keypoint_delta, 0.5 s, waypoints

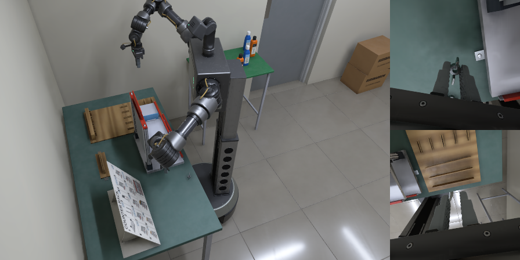R -336 1175 1725, -3 100 -1, -38 0 93, 18. L -127 1498 1130, -1 100 0, 11 0 99, 17. Base. Camera 2428, 2 72 70, 100 -3 0

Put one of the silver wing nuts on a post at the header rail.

R500500500 L430320455498497511495501545 B500500500
